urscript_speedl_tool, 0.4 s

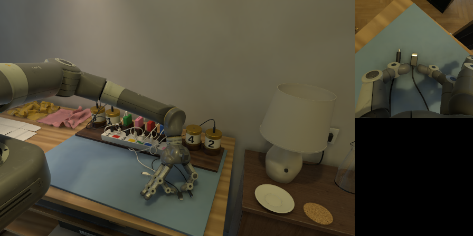R 27 607 601, 12 85 -52, -94 -7 -34, 15, tips 0 -21 158, 30 124 158, 0 18 160, -30 124 157. Base. Camera 627, 2 45 89, 100 -4 0

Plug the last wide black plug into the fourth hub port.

speedl(in_tool([0.000, 0.000, 0.000, 0.00, 0.00, 0.00]), a=5)
rq_move(255)
set_thumb([0.000, 0.008, 0.001])
set_index([0.000, 0.000, 0.000])
set_middle([0.000, -0.014, 0.000])
set_ring([0.000, 0.000, 0.000])
set_base([0.000, 0.000, 0.000])
